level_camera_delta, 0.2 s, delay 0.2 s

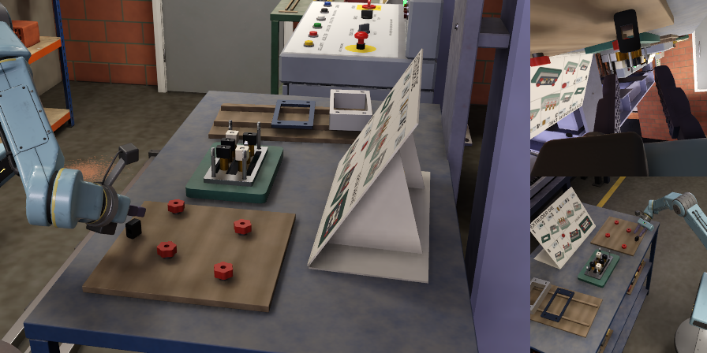R -215 547 1022, 43 51 75, -87 0 50, 31. Base. Camera 615, 0 43 90, 100 0 0

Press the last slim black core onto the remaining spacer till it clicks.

R497535502500501500492 B500500500
